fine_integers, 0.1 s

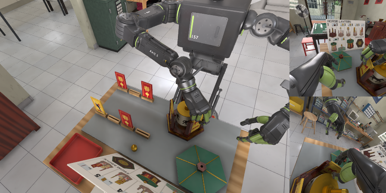R 474 117 151, 3 6 -100, 48 88 6, 29, tips 16 25 125, 23 69 125, 7 69 125, -10 41 63, -22 39 58. L 469 276 163, 0 -65 -76, -100 0 1, 34, tips 15 -13 124, 15 -80 125, 6 -44 74, -10 -40 66, -21 -39 60. Base. Camera 876 152 732, -53 -37 -76, -50 86 -8
47440,11655,15146,7743,30303,973,2927,1550,2471,12473,2347,6890,12543,670,6906,12488,-988,4084,6298,-2154,3934,5797,46914,27642,16328,18150,-18069,6607,3362,1508,-1318,12439,1507,-7992,12508,625,-4367,7426,-988,-4004,6589,-2129,-3936,5972,0,0,0

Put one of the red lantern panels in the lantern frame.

47407,11639,16725,7737,30301,977,2920,1548,2417,12476,2379,6989,12505,672,6900,12483,-988,4081,6452,-2157,3928,5960,46906,27648,16333,18148,-18067,6612,3371,1522,-1287,12444,1554,-8043,12527,622,-4397,7487,-991,-4013,6581,-2103,-3946,5977,-2,-6,-2
